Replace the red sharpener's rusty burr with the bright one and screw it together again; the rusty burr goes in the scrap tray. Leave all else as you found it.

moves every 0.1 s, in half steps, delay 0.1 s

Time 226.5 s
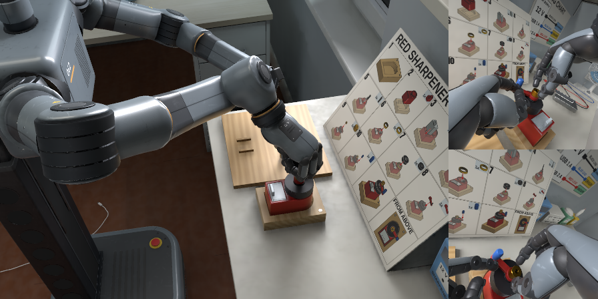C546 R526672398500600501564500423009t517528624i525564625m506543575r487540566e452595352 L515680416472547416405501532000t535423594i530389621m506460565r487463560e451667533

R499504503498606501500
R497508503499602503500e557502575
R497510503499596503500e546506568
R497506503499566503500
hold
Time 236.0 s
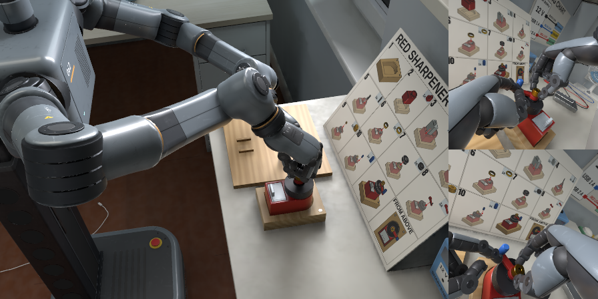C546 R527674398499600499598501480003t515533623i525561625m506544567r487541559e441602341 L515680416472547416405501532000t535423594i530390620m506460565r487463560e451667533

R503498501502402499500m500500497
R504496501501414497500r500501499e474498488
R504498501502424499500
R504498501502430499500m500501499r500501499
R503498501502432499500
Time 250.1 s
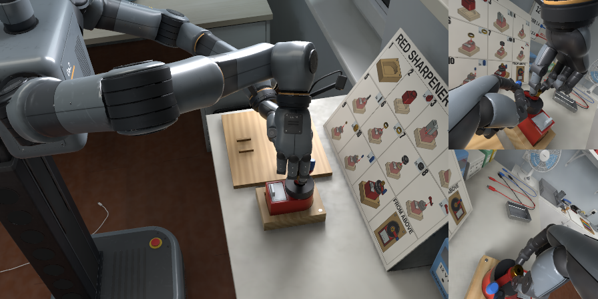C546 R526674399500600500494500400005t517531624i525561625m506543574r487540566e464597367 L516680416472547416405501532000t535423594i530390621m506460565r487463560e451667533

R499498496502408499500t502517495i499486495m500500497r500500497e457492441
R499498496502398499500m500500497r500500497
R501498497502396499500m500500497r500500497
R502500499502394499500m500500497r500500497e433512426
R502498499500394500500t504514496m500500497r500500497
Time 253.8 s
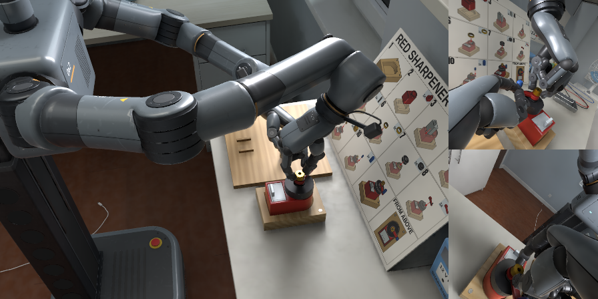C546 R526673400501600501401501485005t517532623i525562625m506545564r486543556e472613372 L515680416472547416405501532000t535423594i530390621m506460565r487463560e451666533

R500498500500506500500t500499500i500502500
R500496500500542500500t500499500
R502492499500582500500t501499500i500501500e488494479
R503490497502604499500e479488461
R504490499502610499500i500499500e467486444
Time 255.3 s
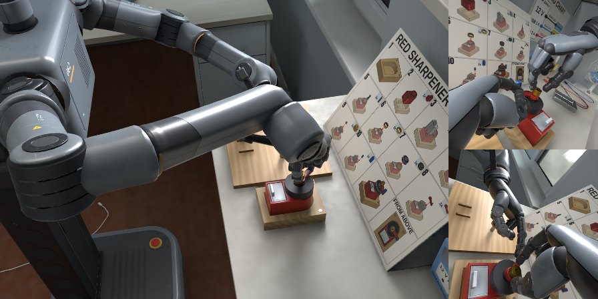C546 R528671397500600499561500580010t517528624i525565625m506544574r487540566e437601339 L515680416472547416405501532000t535423594i530390621m506460565r487463560e451667533

R495498504502572499500
R495498504502572499500
R497500503499576498500
R496500501499582498500e512494509
R496500501500590500500
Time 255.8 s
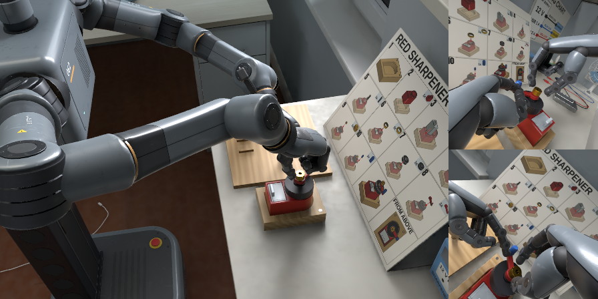C546 R527671397500600500598500521010t517528624i525565625m506544574r487540566e435602338 L515680416472547417405501532000t535423594i530390621m506460565r487463560e451667533

R496500501500602500500
R496502501500610500500e567478550
R498502501498612501500
R498502501498612501500e577476576
R497506503498612501500
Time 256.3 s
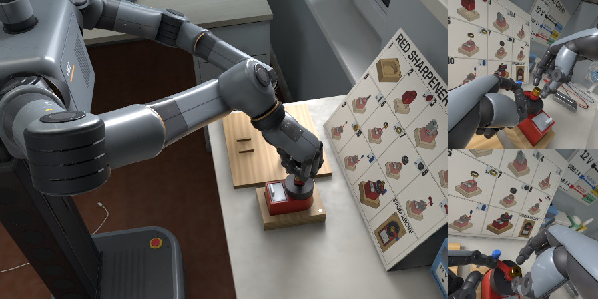C546 R526671397500600501572501430010t517528624i525565625m506544574r487540566e452596351 L515680416472547416405501532000t535423594i530390621m506460565r487463560e451667533

R498506505499610503500
R496510506499606503500e560502576
R496508506499582503500e541502562
R497504503499542503500
hold
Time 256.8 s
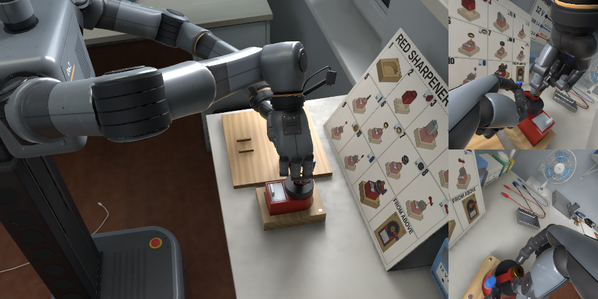C546 R526673399501600501492501400010t517528624i525565625m506544574r487540566e464597367 L516680416472547416405500532000t535423594i530390621m506460565r487463560e451667533

hold
hold
Rt500505500i500495500
R500500500
Rt500505500i500495500
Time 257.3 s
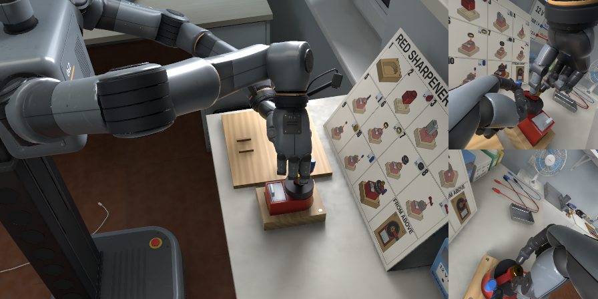C546 R525673399500600501490501400007t517530624i525563625m506544574r487540566e464597367 L515680416472547416405501532000t535423594i530390621m506460565r487463560e451667533

R497500499500492500500t500503499i500497499
R499500498500458500500t501507498i500493498m500500498r500500498
R501500496500422500500t501511497i499489496m500500497r500500497
R499500496500402500500t501511497i499489496m500500497r500500497
R499500498500394500500t501513497i499488496m500500497r500500497e439502426
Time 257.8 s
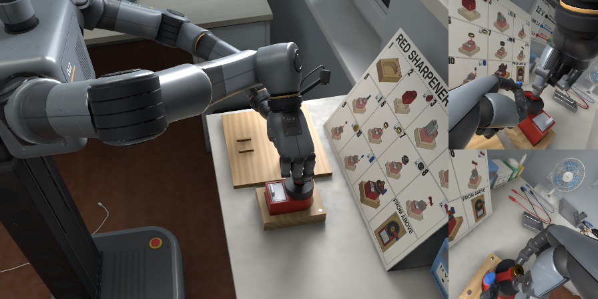C546 R526673398500600500529501404005t516531624i525561625m506544572r487540564e458597358 L516680416472547416405501532000t535423594i530390621m506460565r487463560e451667533

R499500498502390499500m500500497r500500497
R500498500502388499500t502512496m500500497r500500497
R502498499500388500500m500500497r500500497e425520434
R502500499502390499500
R502498499502400499500t503511497m500500497r500501498
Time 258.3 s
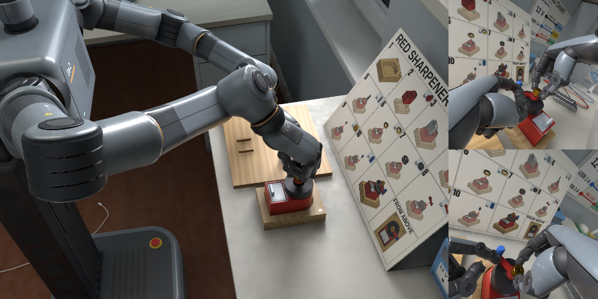C546 R526673397499600499597501476004t516533623i525561625m506544567r487540559e439601340 L516680416472547416405501532000t535423594i530390621m506460565r487463560e451666533

R502498499501408497500
R502498499502416499500
R502498499502424499500m500501498r500501498
R504500499502432499500
R504500501500432500500
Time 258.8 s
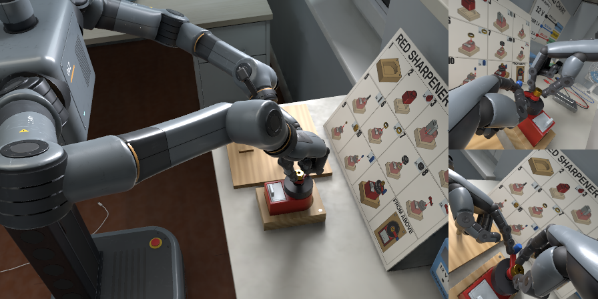C546 R527673397501600499585500553004t516533623i525561625m506545564r487542557e435602338 L516680416472547416405501532000t535423594i530390621m506460565r487463560e451666533

R503500501501428502500e530508513
R501500504501426502500e538524512
R501500504501418502500e548536515
R501500504501404502500
R499500504501394502500
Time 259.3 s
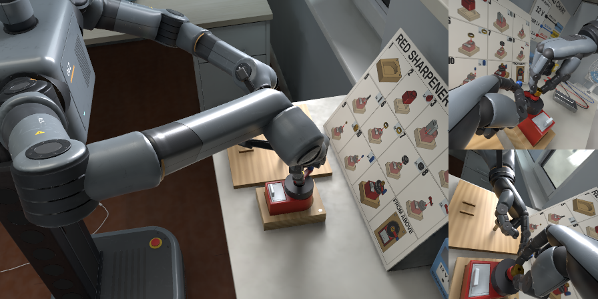C546 R528673398501600499528500596004t516532623i525561625m506545563r487542556e446608342 L515680416472547416405501532000t535423594i530390621m506460565r487463560e451666533

R499500504500390500500
R499500504500388500500e580526569
R498500505498388501500
R497500503496390501500
R496500501496390501500e553508576
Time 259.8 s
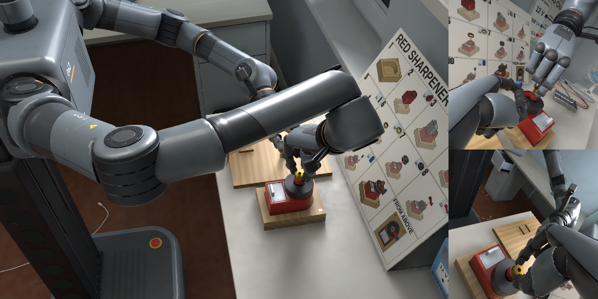C546 R527673399502600502432500573004t516532623i525561625m506545563r487542556e466615359 L516680416472547417405501532000t535423594i530390621m506460565r487463560e451666533

R496498501496394501500
R496496501496406501500e525498551
R496492499496422501500e516488537
R497484497497438499500e508468527
R499482496497456499500e501464521
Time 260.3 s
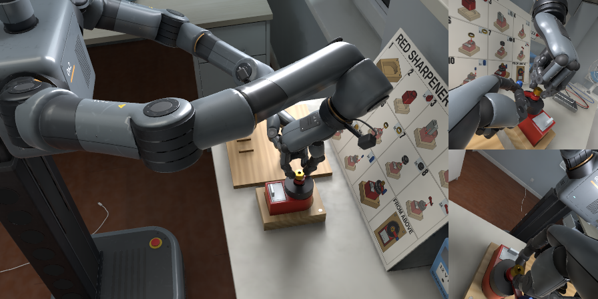C546 R526672400500600502400501496004t516532623i525561625m506545563r487542556e472612371 L516680416472547416405500532000t535423594i530390621m506460565r487463560e451666533

R497488499498478501500e500480513
R500496500498494501500
hold
hold
L508484529500498500500
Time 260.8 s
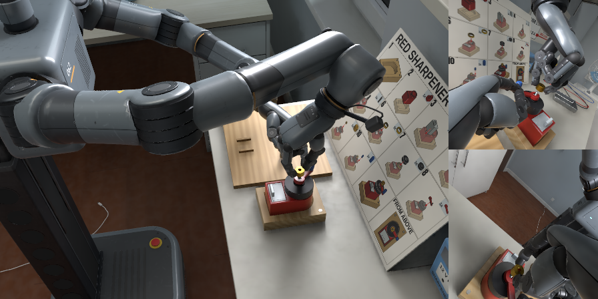C546 R526670399500600501402500481004t516532623i525561625m506545563r487542556e472610372 L516680416472547416405501532000t535423594i530390621m506460565r487463560e451667533

R497496503 L514468561501496502500
R486484514500512500500 L505460585504494505500
R471472525500528500500 L489460598506492511500
R445480543501552502500 L470462606509490512500
R422496560499574504500e468476452 L457464611510488516500
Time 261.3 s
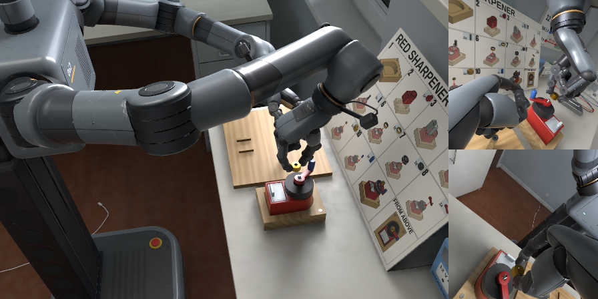C546 R522667403501600501400501496004t516532623i525561625m506545563r487542556e469607368 L516672436475549417404495526000t535423594i530390621m506460565r487463560e444658551

R410504569499584504500e457474441 L449468612511486517500
R411510571501586504500t504511497i499487495r500501500e449478436 L449468612511486517500
R424534560501574504500e457492445 L451468611511486517500
R444560544501554504500e471506462 L451468611511486517500
R468582524503530503500e491516482 L453470611510486516500
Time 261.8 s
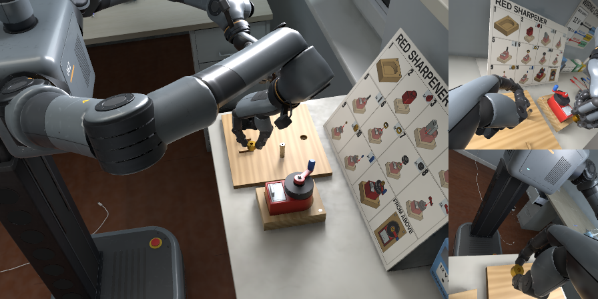C546 R501672421498600501421498562005t517532623i525561625m506545563r486543556e459603355 L503663466479554418403479511000t535423594i530390621m506460565r487463560e424642573

R488590509503512501500 L456472607510488516500
R496586501 L460474600510488516500
R500570500 L466476582507490514500
R500548500 L479486548
R499528498 L493496515501500504500
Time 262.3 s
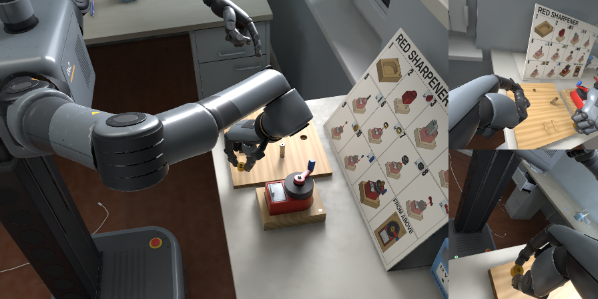C546 R498693423497600501428497569005t517532624i525561625m506545563r486543556e462610356 L493656492482558420406467497000t535423594i530390621m506460565r487463560e404627580

R500514500 L501500502501500502500
L502500499
hold
hold
Rt501506498i500494498
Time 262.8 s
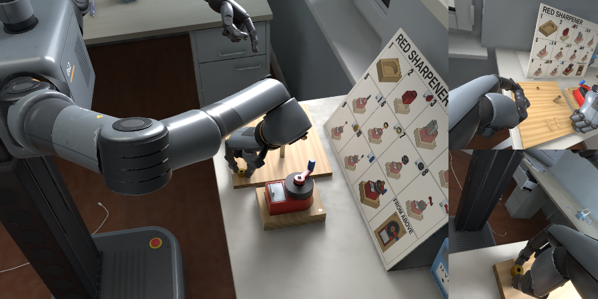C546 R498695423498600502428497569005t518532624i525561625m506545563r486543556e462611356 L492656493482558421406466497000t535423594i530390621m506460565r487463560e404627580

Rt500501500i500501500
Rt500499500
R500496500t500498500i500501500
R501478497t500497500i500501500e496486499
R504454494t500497500i500502500e487476494
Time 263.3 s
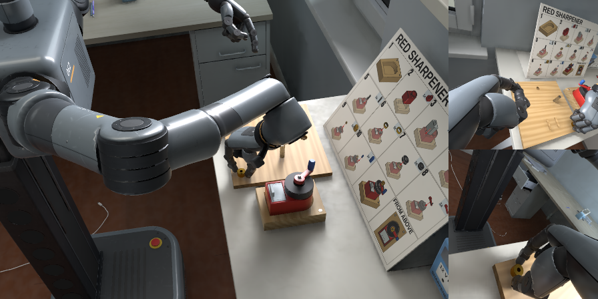C546 R498695423498600502428497569008t517530624i525563625m506545563r486543556e462611355 L492656493482558421406466497000t535423594i530390621m506460565r487463560e404627580

R520430484499500498500t500492500i501508500m500499504r500499504e485474493
R537416472t500491500i501509500m500498507r500497506e485474495
R545410467499500498500m500498507r500497507
R548410463497500497500m500500506r500499505
R545416465m500501504r500500504
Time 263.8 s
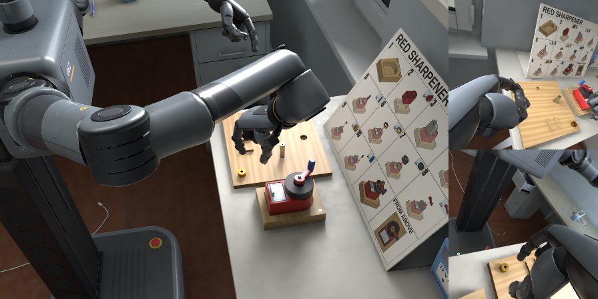C546 R507671415500600501428499569021t517520624i526573625m506543571r487540564e458603354 L492656493482558421406466497000t535423594i530390621m506460565r487463560e404627580

R538428471497500499500t499500500m500501503e500482511
R522458484r500500502
R507486495m500500501
hold
hold
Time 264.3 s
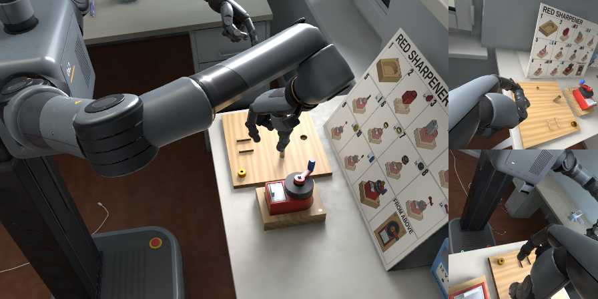C546 R512661411501600500427500569022t516520624i526573625m506544575r487540567e458601356 L492656493482558421406466497000t535423594i530390621m506460565r487463560e404627580

hold
R500500500t500496501i500505501m500500505
Rt500487502i501516502m500505523
Rt500476500i502524500m500529543
Rt501473498i502523498m500552541
Ri502517496m500554523
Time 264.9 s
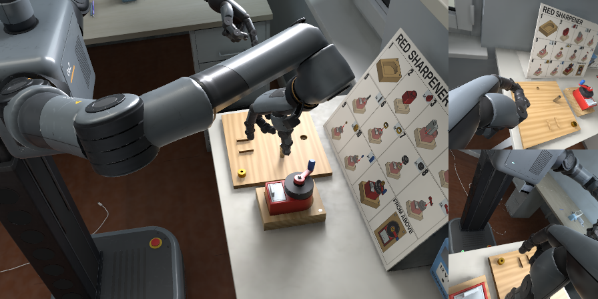C546 R513661411501600500427500569071t517497624i528597626m506571619r487540567e458601356 L492656493482558421406466497000t535423594i530390621m506460565r487463560e404627580

Rt500490498m500532505
Rm500516500
hold
R502500499t500503501i500499500m500496500
R518500496500502500500t500509502i499494500m500488500
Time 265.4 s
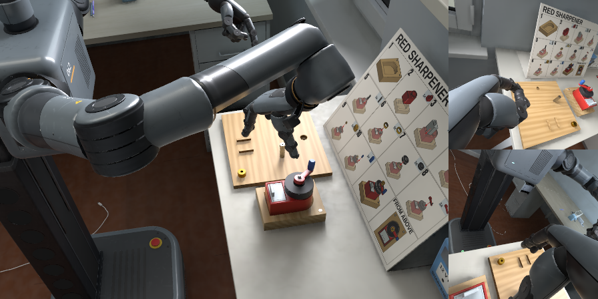C546 R513661411501600500427500569096t517488622i529601625m506605625r487540567e458601356 L492656493482558421406466497000t535423594i530390621m506460565r487463560e404627580

R533500492t500511502i499491500m500488500
R542502493500502500500t500511501i499492499m500488500
R542502493500502500500t500511500i499492499m500488500
R542502491500502500500t500509500i499490500m500488500
R540500492499502498500t500509500i499489500m500488500
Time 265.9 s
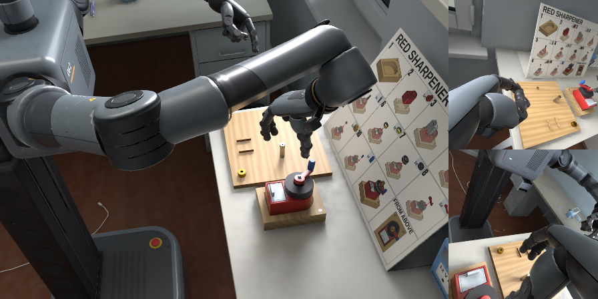C546 R523662409500600501429500570063t517505624i527586625m506584625r487540567e464604362 L493656493482558421406466497000t535423594i530390621m506460565r487463560e404627580

R540502492499504498500t500509500i499489500m500488500e521506529
R540502492t500508500i499489500m500489500e522506532
R540504492500502500500t500509500i499494500m500495500e521510535
R533510492500502500500t500509500i499494500m500496500
R519516495t500502500i500498500m500499500
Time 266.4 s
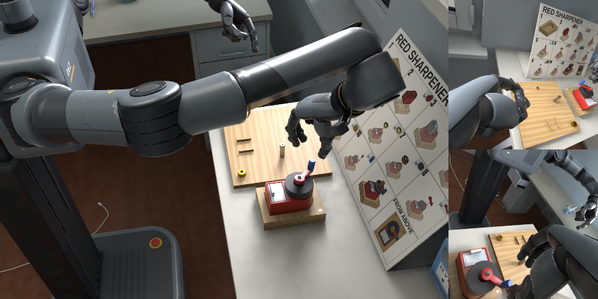C546 R533663406500600501431500572036t517519624i526572625m506571625r487540567e470607370 L492656493482558421406466497000t535423594i530390621m506460565r487463560e404627580

R508520497t500503499i500495499m500496499r500500499
R500514500t500503500i500498500m500499500r500501500
Rt500504500i500498500m500499500r500501500
Rt500508498i500497499m500498499r500500499
Rt500502500i500501500m500501500r500499500
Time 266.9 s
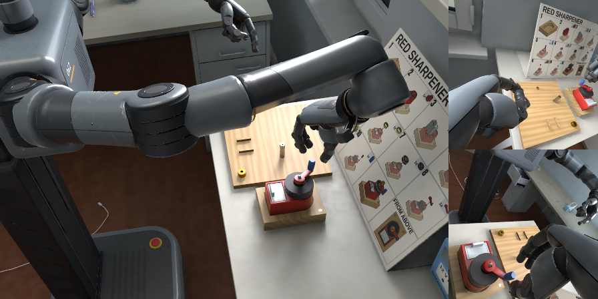C546 R534666406501600500431500572027t517524624i525567624m506568624r487541566e471609371 L492656493482558421406466497000t535423594i530390621m506460565r487463560e404627580

R500502500
R498512501500494500500
R495524504500486500500
R495528504500488500500
R495526504500494500500
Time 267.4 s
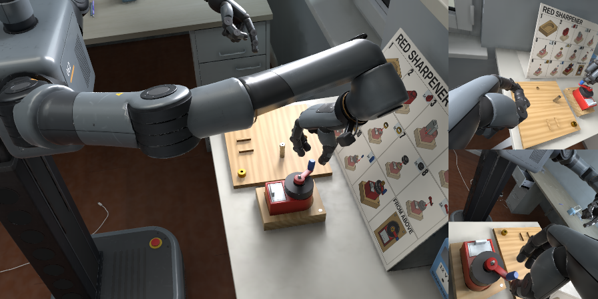C546 R534670407501600500426500567028t517524624i526569625m506569624r487540566e472611371 L492656493482558421406466497000t535423594i530390621m506460565r487463560e404627580

R498522501
R499518498500498500500
R500512500
hold
hold
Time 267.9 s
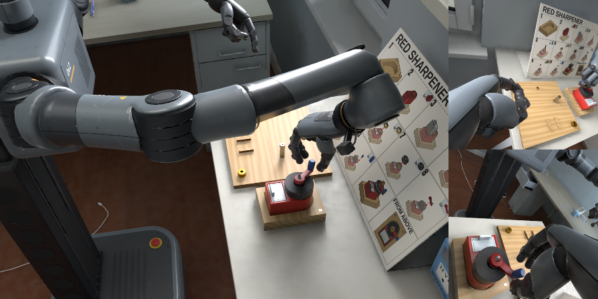C546 R534674407501600500425500566029t517524624i526569625m506569624r487540566e472613372 L492656493482558421406466497000t535423594i530390621m506460565r487463560e404627580

hold
Rt500504500i500497500m500497500
Rt500506500i499494500m500495500
Rt500506500m500495500
Rt500506500i499494500m500495500
Rt500505500i499494500m500495500
Rt500505500i499494500m500495500
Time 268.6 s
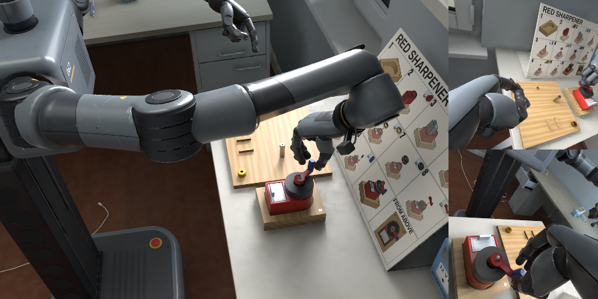C546 R534674407501600500425500566014t517532624i525562625m506563625r487540566e472613371 L492656493482558421406466497000t535423594i530390621m506460565r487463560e404627580

Rt500506500i499494500m500495500
Rt500501500i500498500m500495500
Rt500500499i500499499m500497500
Rt501508497i500495498m500498498
Rt501514496i499493498m500497498r500500497
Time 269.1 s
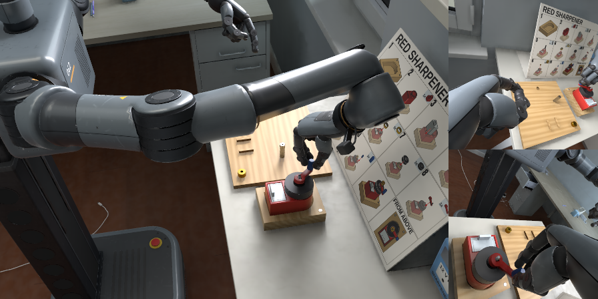C546 R534674407501600500425500566008t517533624i524558625m506557625r487540566e472613371 L492656493482558421406466497000t535423594i530390621m506460565r487463560e404627580

hold
R501500497500506500500t501511497r500500497
R507500491500532500500m500496498r500500497e486490479
R515500484500560500500r500500497e476492458
R515498476500574500500e464496436
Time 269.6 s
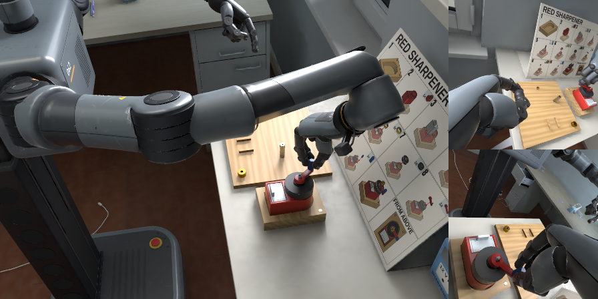C546 R535674406501600500437500578005t517536624i524557625m506558625r487540562e470611367 L493656493482558421406466497000t535423594i530390621m506460565r487463560e404627580

R513500472502578499500t501512496i499493497m500494497r500500497e456492431
R509500471501578497500t502513496i499492497e448480434
R504498471500578500500t502514495r500501498e441476438
R500498470500580500500r500501498e438474441
R496500472501578497500e434472447
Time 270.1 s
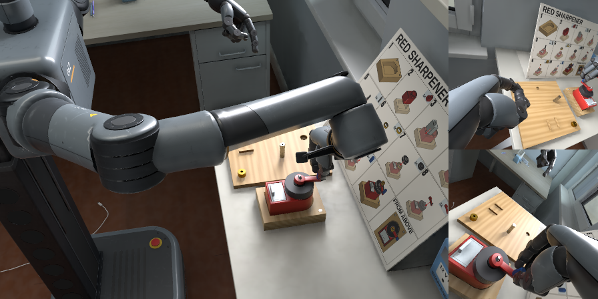C546 R537674398500600500505500600004t517536624i524557625m506558624r487541558e456607350 L492656493482558421406466497000t535423594i530390621m506460565r487463560e404627580

R492498471501578497500m500494497r500501499e432472452
R486498473500578500500e434474460
R483500476500574500500
R482500481500570500500
R479500484502568499500
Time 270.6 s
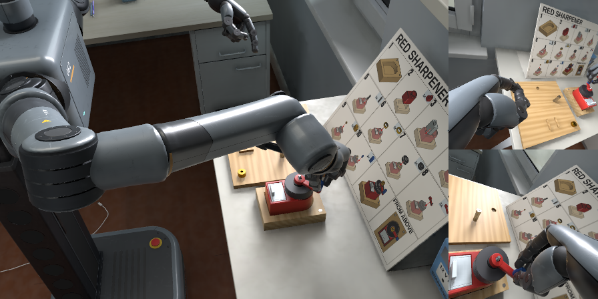C546 R534674391500600500570500571004t517537623i524557625m506558624r487542557e439601340 L492656493482558421406466497000t535423594i530390621m506460565r487463560e404627580

R477500489502568499500
R481494494500550500500
R490488497500524500500
R499478498500508500500
R500470500t501512496r500501499
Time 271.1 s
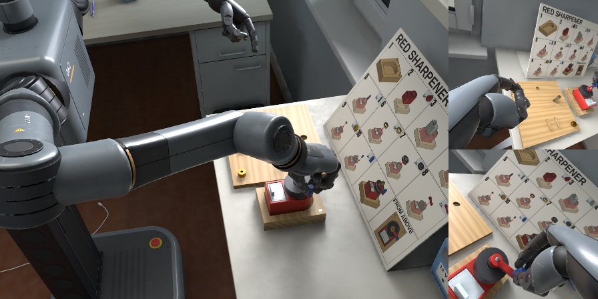C546 R530672389500600501593500536004t517537623i524557625m506557624r487542557e432601337 L492656493482558421406466497000t535423594i530390621m506460565r487463560e404627580

R500476500t501509498i499494498m500496499
hold
Rm500496498
hold
hold
